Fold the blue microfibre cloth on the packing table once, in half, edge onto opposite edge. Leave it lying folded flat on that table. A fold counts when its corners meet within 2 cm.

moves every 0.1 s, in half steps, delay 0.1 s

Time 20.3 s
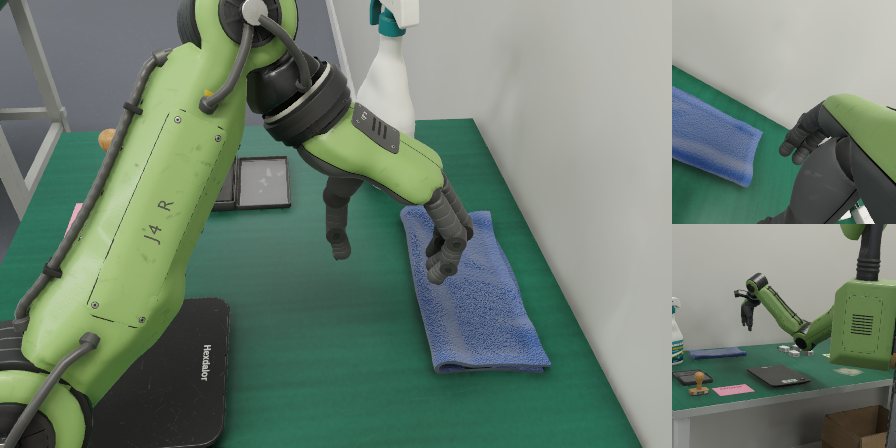C542 R513585339504600492599495488063t515507624i521586625m504586625r487586622e450584301

R500498500500500500500
hold
R500500500
hold
hold
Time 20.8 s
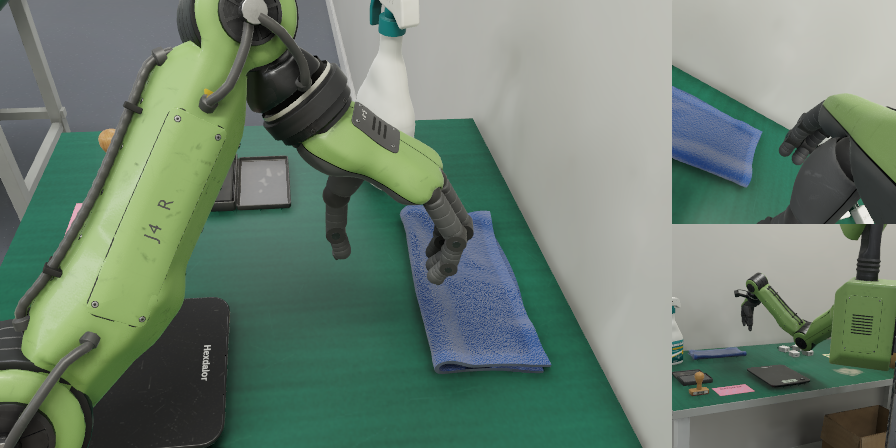C542 R513585338504600492599495488063t515507624i521586625m504586625r487586622e450584300

hold
hold
hold
hold
hold
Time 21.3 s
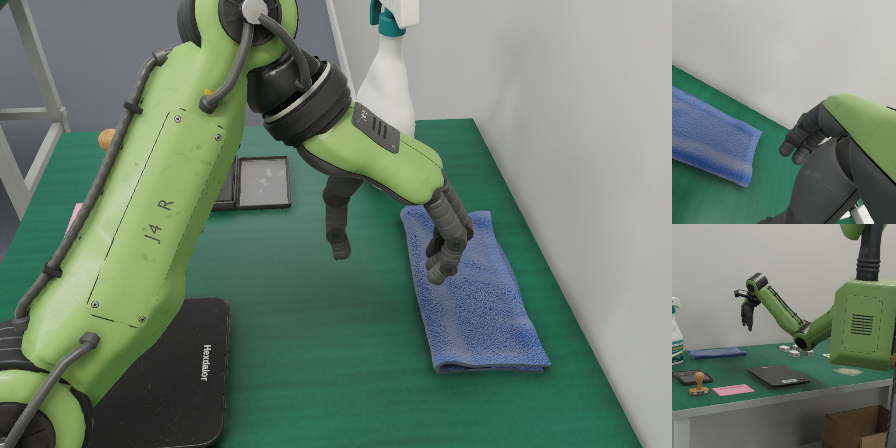C542 R513585338504600492599495488063t515507624i521586625m504586625r487586622e450584300

done
